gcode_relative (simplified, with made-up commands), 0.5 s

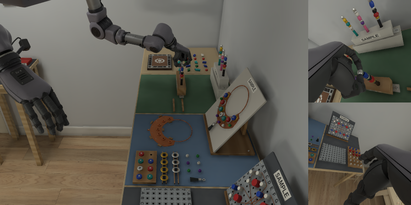R 430 -399 373, 0 0 -100, 100 0 0, 96, tips 15 -12 123, 26 105 124, 5 106 125, -16 106 122, -40 102 103. L 427 435 150, 2 2 -100, -49 -87 -3, 2, tips 15 -33 108, 22 -56 110, 5 -44 67, -12 -41 60, -27 -39 54. Base. Camera 942 -742 777, -42 72 -55, 87 49 -1

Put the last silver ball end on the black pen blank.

T2 G91 G1 X0.8 Y0.5 Z-2.6 A0.0 B0.0 C-3.7 S0.0
